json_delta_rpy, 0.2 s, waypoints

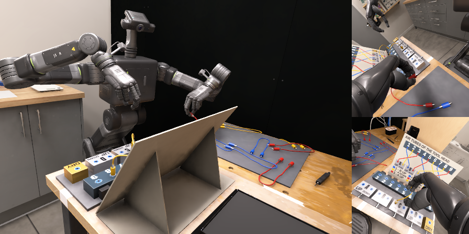R 431 -274 1089, -4 26 -97, 99 17 0, 27, tips 15 26 124, 24 68 126, 6 68 125, -10 40 66, -22 39 59. L 448 49 1007, -14 -2 -99, 17 99 -5, 8, tips 15 -36 124, 24 -60 125, 6 -59 125, -10 -42 56, -22 -42 51. Base. Camera 1047 -684 1292, -65 69 -32, 70 70 8

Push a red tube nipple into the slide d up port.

{"right": {"position": {"x": 0.2, "y": 0.0, "z": -0.1}, "rotation": {"roll": -0.1, "pitch": 0.0, "yaw": 0.0}, "grip": 0.29, "thumb": {"thumb_x": 0.1, "thumb_y": -0.5, "thumb_z": 0.0}, "index": {"index_x": 0.0, "index_y": -0.1, "index_z": 0.0}, "middle": {"middle_x": -0.1, "middle_y": 0.3, "middle_z": -0.2}, "ring": {"ring_x": 0.0, "ring_y": 0.0, "ring_z": 0.2}, "little": {"little_x": 0.2, "little_y": 0.0, "little_z": 0.0}}, "left": {"position": {"x": -4.7, "y": -14.3, "z": 46.2}, "rotation": {"roll": 0.2, "pitch": 5.4, "yaw": 8.0}, "grip": 0.00, "thumb": {"thumb_x": 1.0, "thumb_y": -12.1, "thumb_z": -4.0}, "index": {"index_x": -0.9, "index_y": 5.8, "index_z": -1.9}, "middle": {"middle_x": 0.1, "middle_y": 6.6, "middle_z": -2.9}, "ring": {"ring_x": -0.4, "ring_y": 0.4, "ring_z": 0.5}, "little": {"little_x": 0.3, "little_y": -0.1, "little_z": -0.3}}, "base": {"forward": 0.0, "left": -0.1, "turn_left": 0.0}}
